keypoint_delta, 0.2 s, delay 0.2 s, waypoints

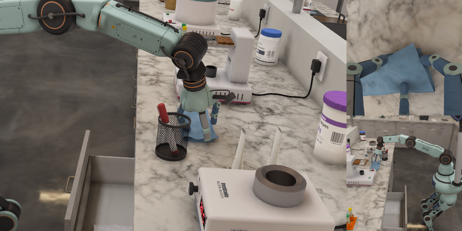R 139 565 1186, 26 93 25, -70 36 -62, 68, tips 0 -42 146, 36 21 147, -37 21 147. Camera 1488, 4 41 91, 99 -10 0

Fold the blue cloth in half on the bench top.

R498503493495494519500502504t500500500i504503501m500500500
